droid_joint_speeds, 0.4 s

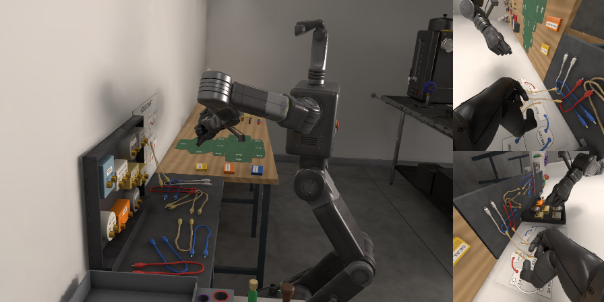R joints 55 60 -50 103 102 -51 -93, 515 -206 1046, 69 19 -70, -26 97 0, 10, tips 17 29 107, 18 64 108, 6 44 74, -10 40 66, -21 39 60. L joints 114 39 -125 134 23 -50 38, 438 81 1045, 69 19 -70, -26 96 1, 9, tips 17 -30 106, 18 -64 108, 6 -43 74, -10 -40 66, -21 -39 60. Torso joints 353. Base. Camera -109 1580 1513, 26 -92 -29, -96 -28 4

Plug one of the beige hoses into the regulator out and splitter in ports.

[0.00, 0.00, 0.00, 0.00, 0.00, 0.00, 0.01, 0.90, 0.000, 0.000, 0.000, 0.000, 0.000, 0.000, 0.000, 0.000, 0.000, 0.000, 0.000, 0.000, 0.000, 0.000, 0.000, -0.46, -0.17, 0.24, -0.46, -0.54, 0.08, 0.21, 0.90, 0.000, 0.000, 0.000, 0.000, 0.000, 0.000, 0.000, 0.000, 0.000, 0.000, 0.000, 0.000, 0.000, 0.000, 0.000, -0.001, 0.000, 0.000, 0.000]
